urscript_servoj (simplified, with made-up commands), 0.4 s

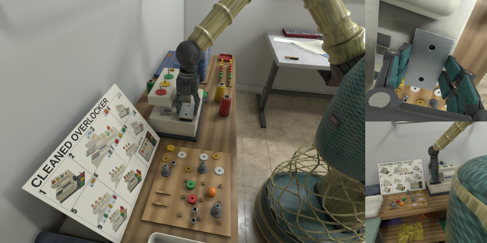R joints 140 8 27 97 -30 -53 134, 762 -60 123, -1 0 -100, -99 14 0, 57. Torso joints 469. Base. Camera 750 582 617, 4 -75 -66, -100 -5 0
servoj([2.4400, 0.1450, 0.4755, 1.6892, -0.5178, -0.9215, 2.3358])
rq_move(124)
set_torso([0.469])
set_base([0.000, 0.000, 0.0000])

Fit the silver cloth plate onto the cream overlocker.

servoj([2.4343, 0.1408, 0.4715, 1.6933, -0.5182, -0.9085, 2.3375])
rq_move(139)
set_base([0.000, 0.000, 0.0001])
